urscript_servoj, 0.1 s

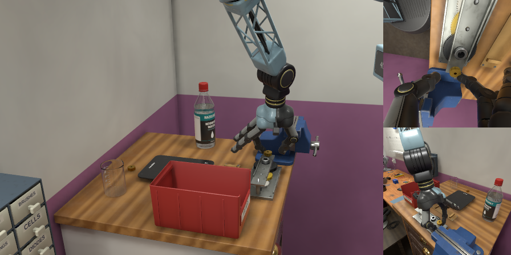R joints -4 67 -41 133 -55 -26 47, 386 -315 77, -4 -27 -96, 99 -16 0, 38, tips 0 -27 176, 30 124 157, 0 34 180, -30 122 159. Torso joints 805. Camera 588 925 643, 5 -93 -36, -100 -3 -5
servoj([-0.0737, 1.1694, -0.7083, 2.3279, -0.9532, -0.4572, 0.8274])
rq_move(192)
set_thumb([0.000, -0.027, 0.176])
set_index([0.030, 0.124, 0.157])
set_middle([0.000, 0.034, 0.180])
set_ring([-0.030, 0.122, 0.159])
set_torso([0.805])

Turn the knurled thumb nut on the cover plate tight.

servoj([-0.0143, 1.1239, -0.6487, 2.2498, -1.0582, -0.3491, 0.9084])
rq_move(220)
set_thumb([0.000, -0.028, 0.175])
set_index([0.030, 0.125, 0.156])
set_middle([0.000, 0.017, 0.176])
set_ring([-0.030, 0.125, 0.156])
set_torso([0.806])
